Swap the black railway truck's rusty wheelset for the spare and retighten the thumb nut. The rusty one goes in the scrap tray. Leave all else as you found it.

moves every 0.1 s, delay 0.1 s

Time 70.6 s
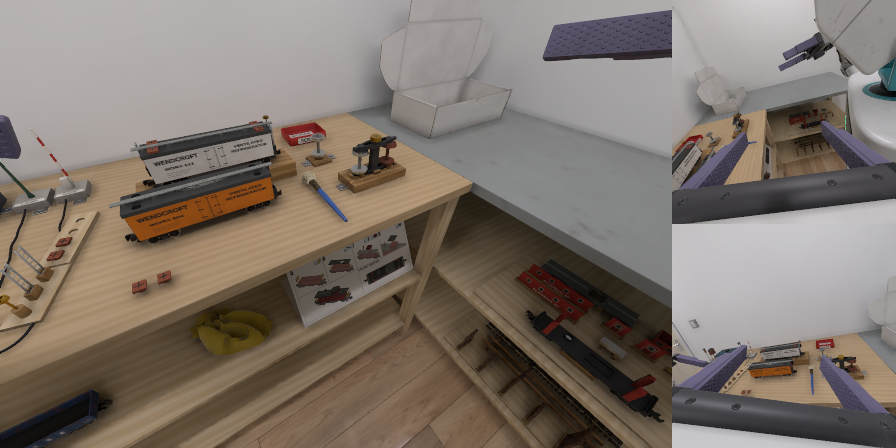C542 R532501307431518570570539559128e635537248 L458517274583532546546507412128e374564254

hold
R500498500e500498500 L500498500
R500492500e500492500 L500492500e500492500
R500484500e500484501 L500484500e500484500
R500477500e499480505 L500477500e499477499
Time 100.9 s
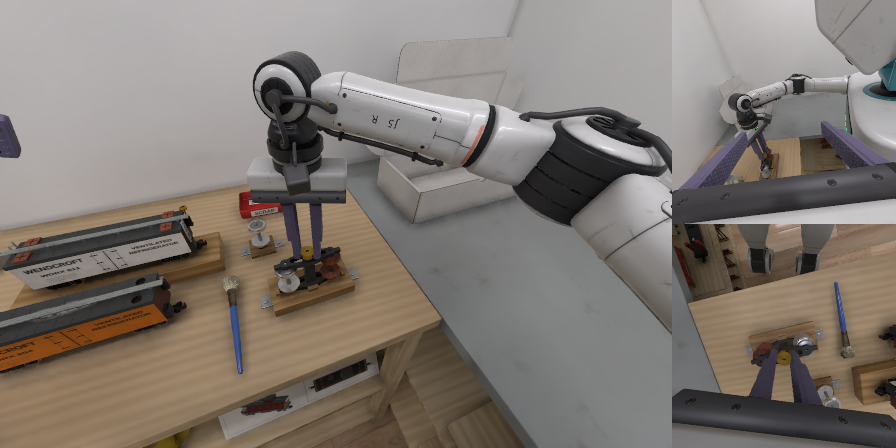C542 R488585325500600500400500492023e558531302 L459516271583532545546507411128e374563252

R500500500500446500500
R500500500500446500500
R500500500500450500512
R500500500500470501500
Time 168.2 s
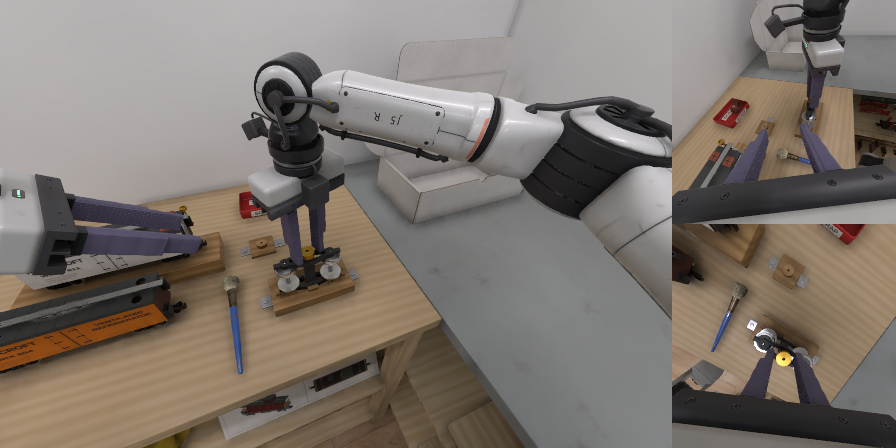C542 R488586325500600500567500574035e558528301 L446564317556564553569499428056e362543226

R500500500500446500500
R500500500500446500500
R500500500500446500500
R500500500500446500500
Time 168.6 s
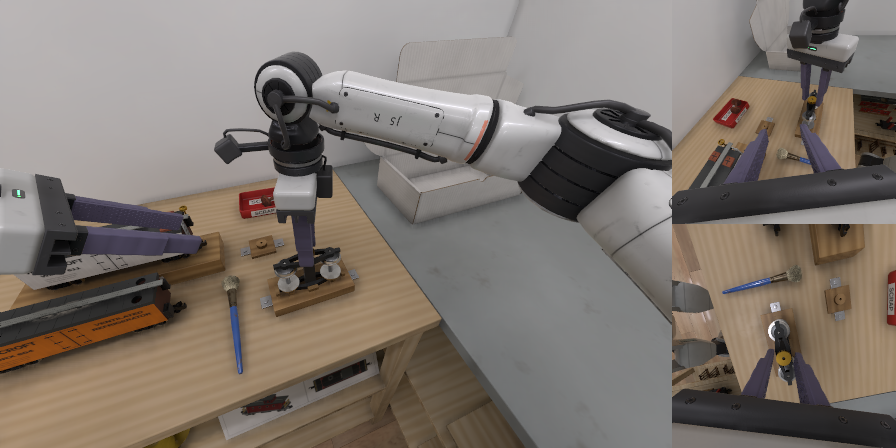C542 R488585325500600500491500600035e558529302 L446564317556564553569499428056e362543226

R500500500500447500500
R500500500501447500500
R500500500501446500500
R500500500500446500500
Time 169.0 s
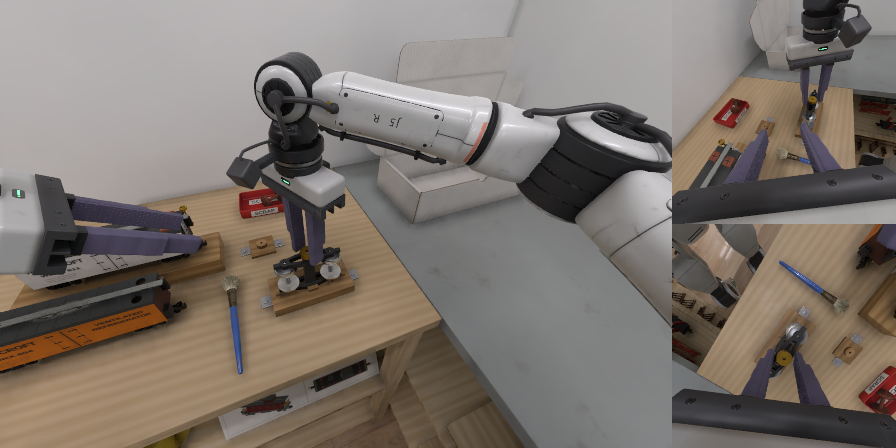C542 R488586325500600500421500561035e558530302 L446564317556564553569499428056e362543226

R500500500500446500500
R500500500500446500500
R500500500500446499500
R500500500500446499500
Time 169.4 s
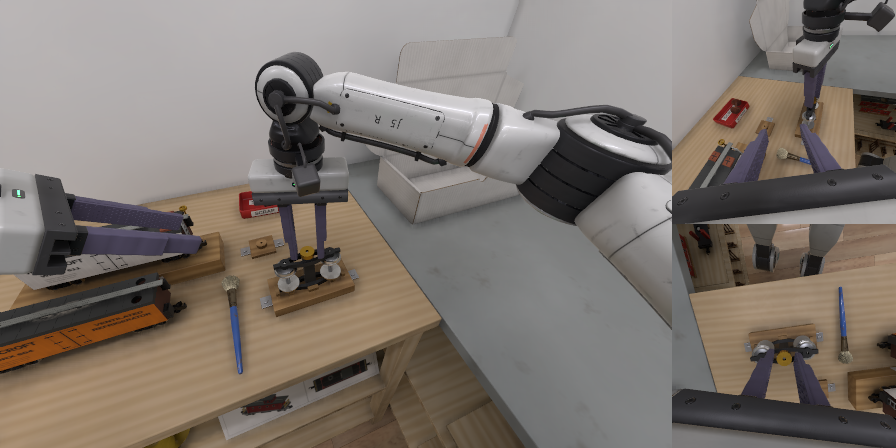C542 R488585325499600500401499483035e559530302 L446564317556564553569499428056e362543226

R500500500500446500500
R500500500500450500465
R500501500501470500500
R500501500500495500500
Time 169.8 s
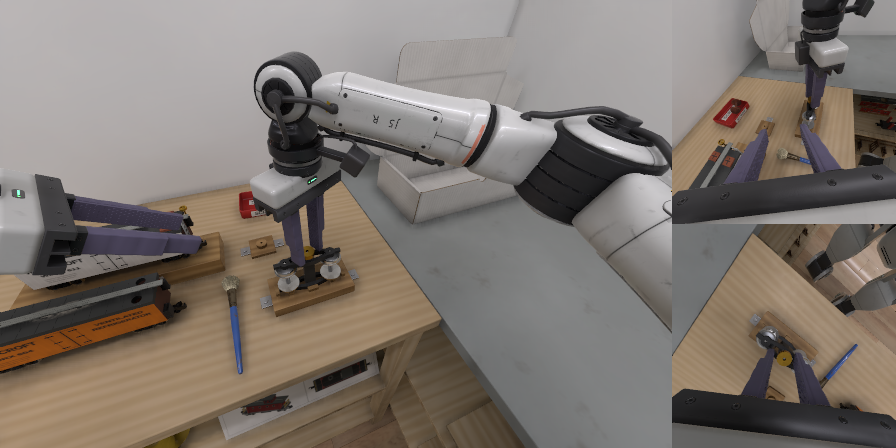C542 R488585325500600500444500417035e558530302 L446564317556564553569499428056e362543226

R500500500500523500500
R500500500500544500500
R500500500500552500500
R500500501500554500500
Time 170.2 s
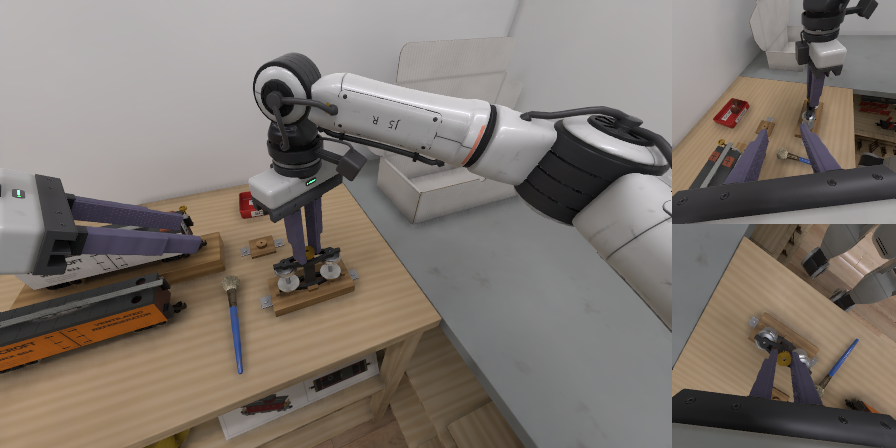C542 R488586325500600500424500435023e558530302 L446564317556564553569499428056e362543226

R500500501500554500500
R500500500500554500500
R500500500500554500500
R500500500500554501500
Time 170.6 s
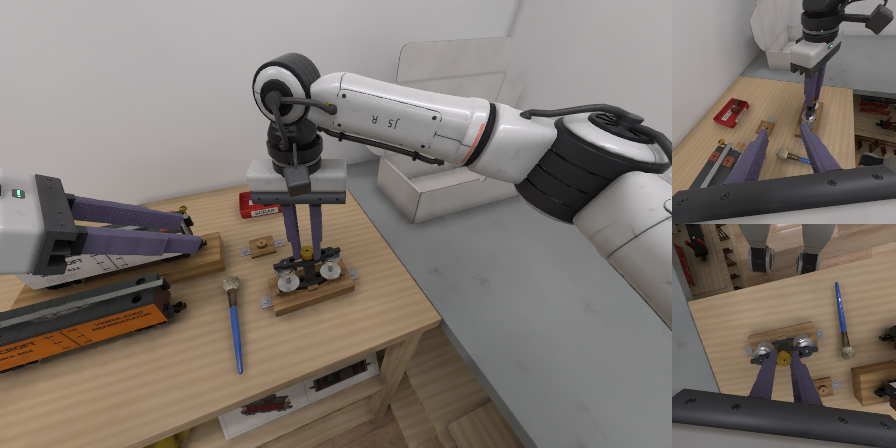C542 R488586325500600500401500511023e558530302 L446564317556564553569499428056e362543226

R500500501500554501500
R500500501500554500500
R500500500500554500500
R501500500500554500500
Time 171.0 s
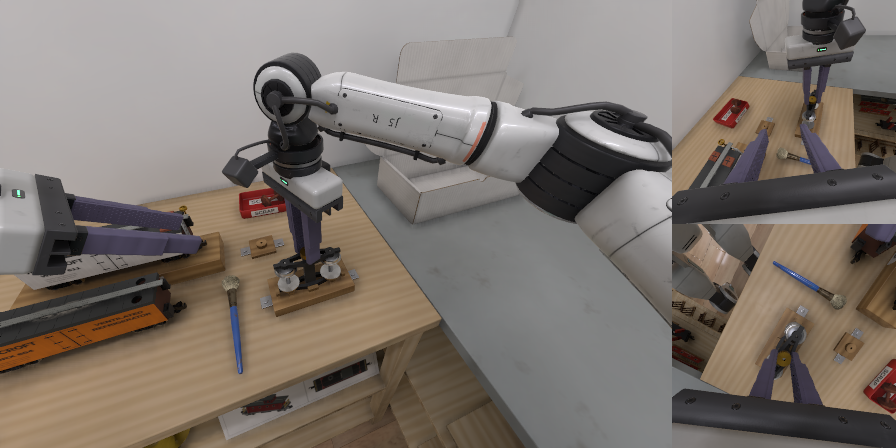C542 R487586325500600500441500581023e558529302 L446564317556564553569499428056e362543226

R501500500500554500500
R500500500500554500500
R500500500500554500500
R500500500500554500500
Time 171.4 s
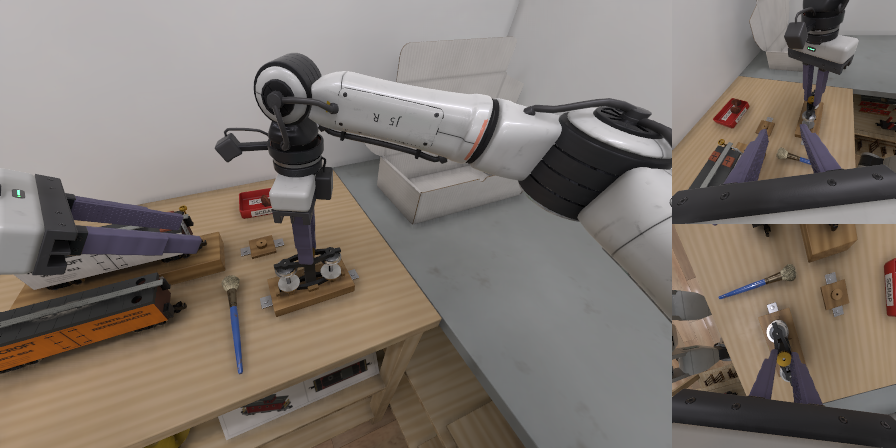C542 R488586325500600500519500598023e558528301 L446564317556564553569499428056e362543226

R500500500500554500500e500501500
R500500500500554500500
R500500500500554500500
R500500500500554500500
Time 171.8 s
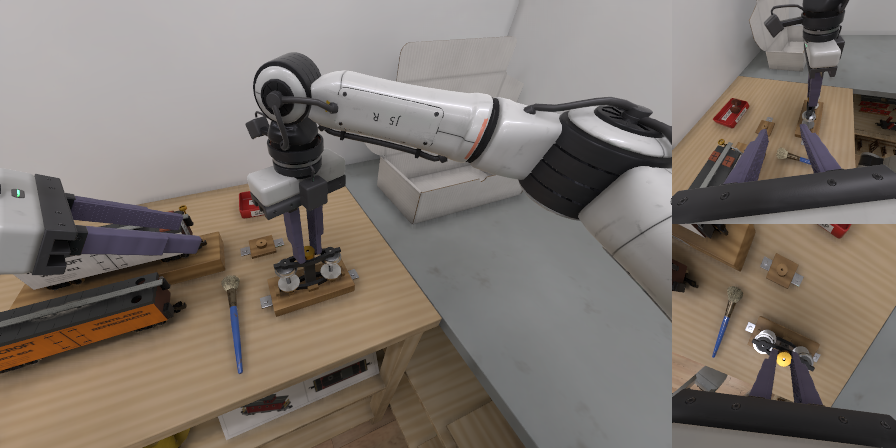C542 R488586325500600500585500552023e558528301 L446564317556564553569499428056e362543226

R500500500500554501500
R500500500500554501500
R500500500500554500500
R499500500500554500500
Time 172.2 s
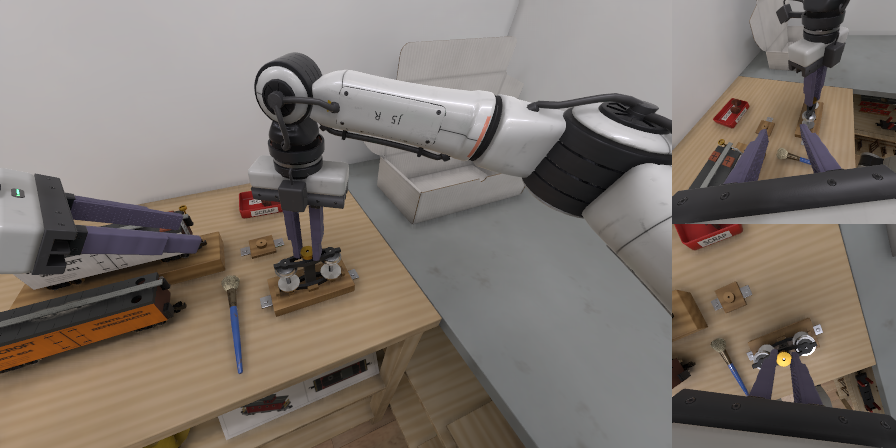C542 R488586325500600500596500473023e559527301 L446564317556564553569499428056e362543226

R499500500500554500500
R499500500500554500500
R499500500500554501500
R499500500500550501512
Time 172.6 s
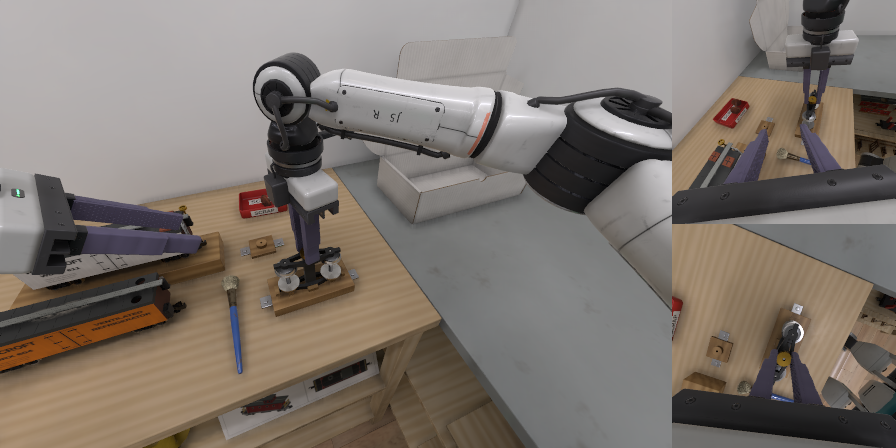C542 R488586325500600500545500411023e558526301 L446564317556564553569499428056e362543226

R500500500500530500500
hold
R500500500500501500500
hold
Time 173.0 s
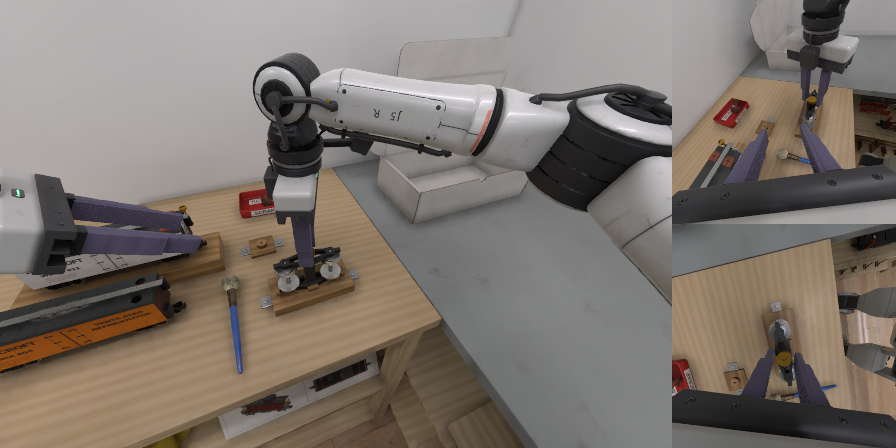C542 R488586325500600500499500400035e558525301 L446564317556564553569499428056e362543226

hold
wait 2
R500500500500477500500
R500500500500454500500
R500500500500447500500
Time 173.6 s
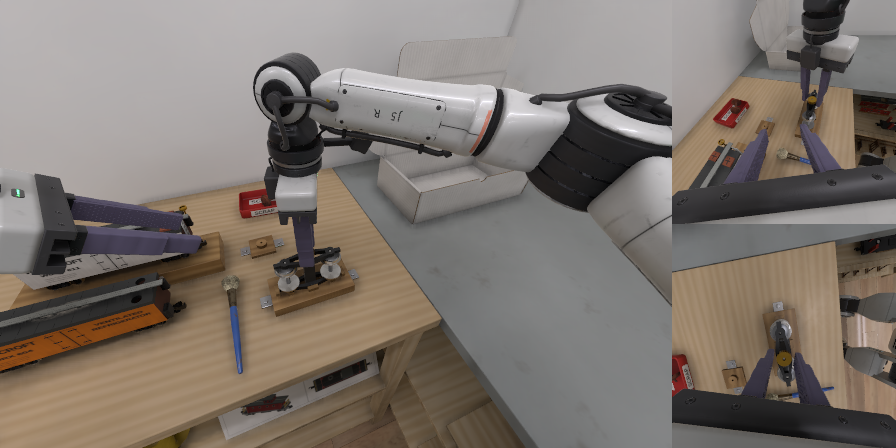C542 R488586325500600500513500401035e559526301 L446564317556564553569499428056e362543226

R500500500500446500500
R500500500500446500500
R500500500500446500500
R500500500501446500500
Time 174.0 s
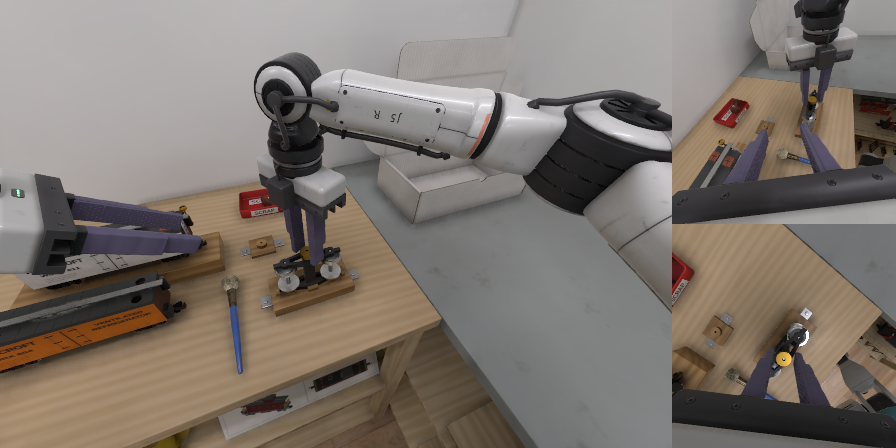C542 R488586325500600500582500442035e558527301 L446564317556564553569499428056e362543226

R500500500501446500500
R500500500500446500500
R500500500500446500500
R500500500500446500500
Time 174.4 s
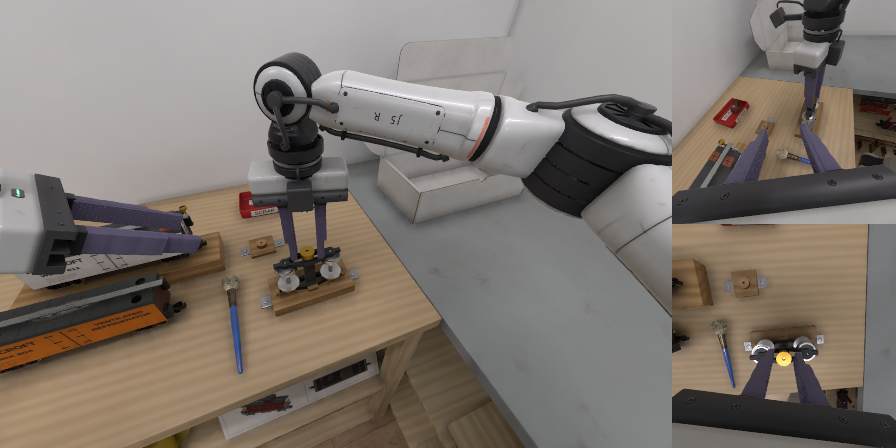C542 R488586325500600500598500521035e558528301 L446564317556564553569499428056e362543226

R500500500500446500500
R500500500500446500500
R500500500500446500500
R500500500500446500500
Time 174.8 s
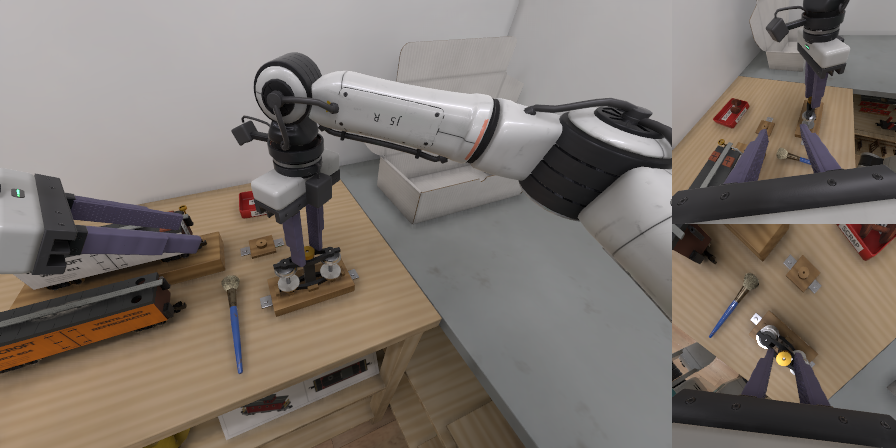C542 R488586325500600500551500586035e558529301 L446564317556564553569499428056e362543226

R500500500500446500500
R500500500500446500500
R500500500500446500500
R500500500500446500500
